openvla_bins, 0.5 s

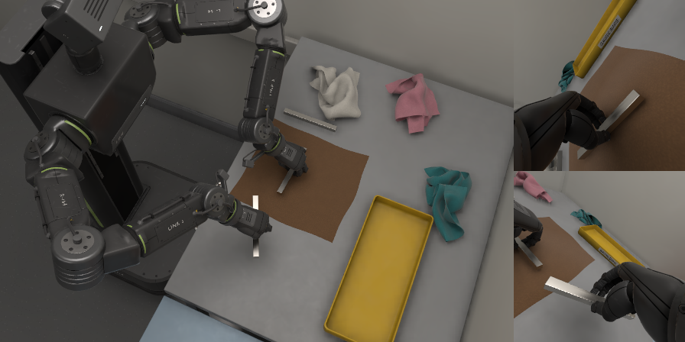R -2 132 1323, 4 35 94, 97 21 -12, 7, tips 8 29 104, 21 47 104, 5 50 105, -9 36 47, -18 35 43. L 97 -3 1476, 9 30 95, -91 -36 20, 9, tips 12 -28 105, 20 -49 104, 5 -49 104, -9 -36 47, -18 -35 42. Base. Camera 2172, -1 -47 -88

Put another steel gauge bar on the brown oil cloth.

128 128 128 128 128 128 0 129 128 128 128 128 128 128 128 128 128 128 128 128 128 128 128 129 129 128 125 125 0 128 128 128 128 128 128 128 128 128 128 128 128 128 128 128 128 128 128
